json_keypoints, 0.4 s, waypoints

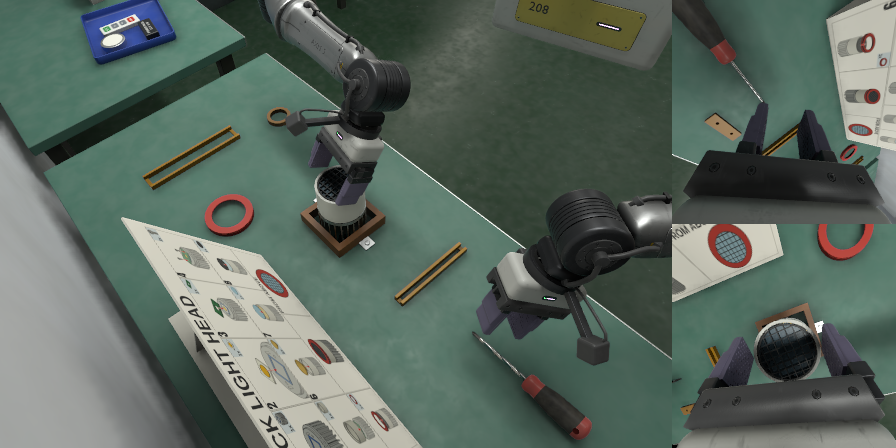R 560 -202 955, 43 -21 -88, -43 -90 0, 85. L 634 129 940, 38 -18 -91, 52 -77 37, 38. Base. Camera 940 120 1537, -43 -37 -82, -57 82 -7
{"right": {"points": [508.3, -177.3, 1059.8, 583.1, -155.0, 954.6, 537.6, -249.9, 954.7]}, "left": {"points": [588.3, 150.7, 1049.0, 649.5, 106.5, 951.2, 618.9, 151.2, 929.3]}, "base": [0.0, 0.0, 0.000]}

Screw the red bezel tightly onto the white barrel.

{"right": {"points": [522.7, -196.8, 1075.6, 582.5, -188.6, 966.8, 555.6, -248.1, 967.2]}, "left": {"points": [588.2, 150.8, 1049.0, 649.4, 106.5, 951.2, 618.8, 151.2, 929.3]}, "base": [-0.1, 0.0, 0.000]}
